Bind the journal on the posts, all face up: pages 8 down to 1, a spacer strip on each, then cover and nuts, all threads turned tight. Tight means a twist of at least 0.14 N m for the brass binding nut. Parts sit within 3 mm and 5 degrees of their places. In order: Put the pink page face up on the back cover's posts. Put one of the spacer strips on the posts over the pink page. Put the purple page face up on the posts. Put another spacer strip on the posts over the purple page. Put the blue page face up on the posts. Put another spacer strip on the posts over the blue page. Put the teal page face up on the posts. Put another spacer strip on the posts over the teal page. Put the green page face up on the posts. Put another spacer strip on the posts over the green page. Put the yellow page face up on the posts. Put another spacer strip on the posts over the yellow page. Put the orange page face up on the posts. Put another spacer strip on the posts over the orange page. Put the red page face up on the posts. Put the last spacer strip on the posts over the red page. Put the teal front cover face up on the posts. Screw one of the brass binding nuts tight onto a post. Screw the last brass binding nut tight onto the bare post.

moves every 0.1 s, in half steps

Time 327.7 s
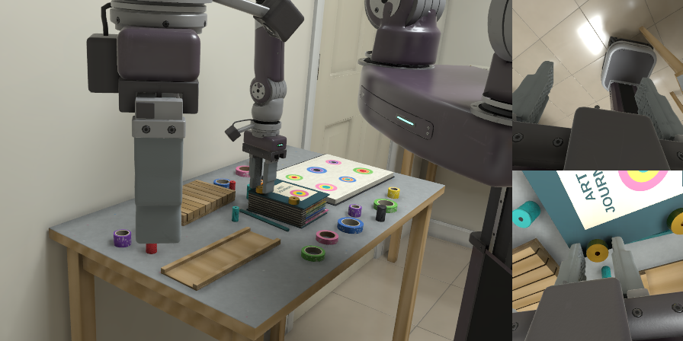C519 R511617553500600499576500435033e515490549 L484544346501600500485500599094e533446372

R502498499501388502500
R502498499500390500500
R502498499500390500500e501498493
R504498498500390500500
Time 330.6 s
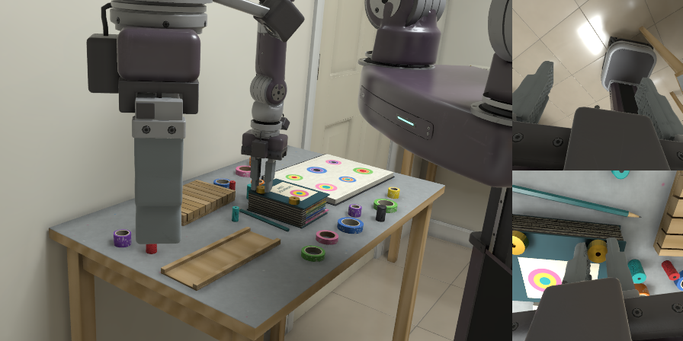C519 R511617553500600500409500542022e517490546 L484544346501600500485500599094e533446372

R504500498499612498500
R504500498499610498500
R504502498499610498500
R504502498500608500500
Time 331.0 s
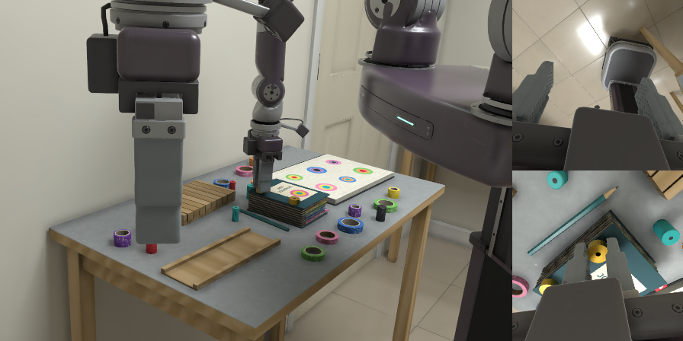C519 R511617553500600500472500596022e517490546 L484544346501600500485500599094e533446372

R505502496500608500500
R505502496499610498500
R503502496499608498500
R503502496499608498500
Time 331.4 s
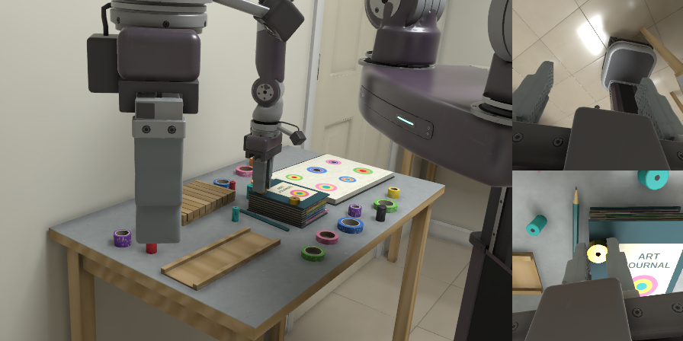C519 R511617553500600500552500585022e517490546 L484544346501600500485500599094e533446372

R503502496499610498500
R503502496500610500500
R503502496500608500500e492502511 Le500500500
R503502496500610500500
